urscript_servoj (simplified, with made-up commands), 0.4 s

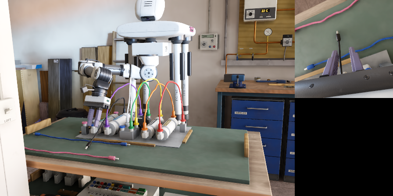R joints 64 96 -90 113 -105 75 61, 783 -74 106, 41 -6 -91, -16 -99 -1, 26. Torso joints 671. Base. Camera 1785 527 429, -93 -32 -18, -32 95 -2
servoj([1.1215, 1.6768, -1.5667, 1.9706, -1.8363, 1.3100, 1.0694])
rq_move(194)
set_torso([0.671])
set_base([0.000, 0.000, 0.0000])

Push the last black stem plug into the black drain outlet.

servoj([1.1187, 1.6551, -1.5902, 1.9806, -1.9202, 1.2449, 1.0419])
